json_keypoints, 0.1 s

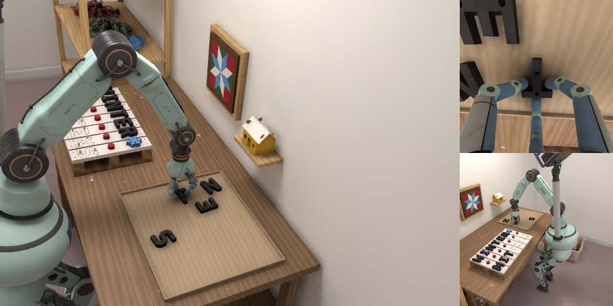R 432 -11 21, 0 0 -100, -90 44 0, 34, tips 0 -25 146, 22 13 146, -22 13 146. Base. Camera -56 -1130 1077, 42 70 -58, 89 -45 9
{"arm": {"points": [431.6, -11.3, 141.1, 456.2, -22.6, 21.2, 407.7, 1.3, 21.1], "thumb": [0.0, -24.8, 146.1], "index": [21.9, 12.8, 146.2], "middle": [-21.5, 12.7, 146.3]}, "base": [0.0, 0.0, 0.000]}

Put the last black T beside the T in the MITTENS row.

{"arm": {"points": [431.5, -11.2, 141.2, 452.6, -20.9, 21.2, 411.1, -0.5, 21.2], "thumb": [0.0, -20.8, 146.1], "index": [17.9, 10.8, 146.2], "middle": [-17.5, 10.7, 146.3]}, "base": [0.0, 0.1, 0.000]}
